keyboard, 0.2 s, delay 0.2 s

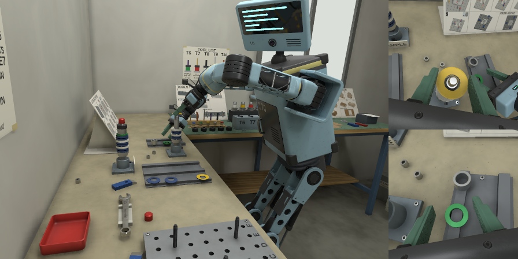R -133 402 1359, -57 70 -42, -59 0 81, 61. L -74 246 1235, -71 70 8, 12 0 99, 48. Base. Camera 463, 1 26 97, 100 -4 0

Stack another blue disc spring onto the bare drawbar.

L> f8 x13
